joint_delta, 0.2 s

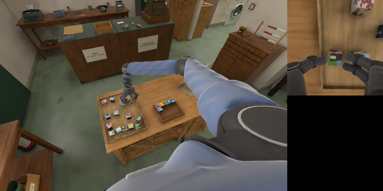R joints 64 35 -88 77 -72 -18 47, 800 -251 48, 0 0 -100, 14 99 0, 45, tips 0 -35 159, 15 33 160, -15 33 161. Torso joints 908. Base. Head -28 50. Camera 126 -43 959, 56 -30 -77, -47 -88 0

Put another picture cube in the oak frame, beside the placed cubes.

R497499499496506498496501t500499500i500500500m500500500 B500500500 E500500
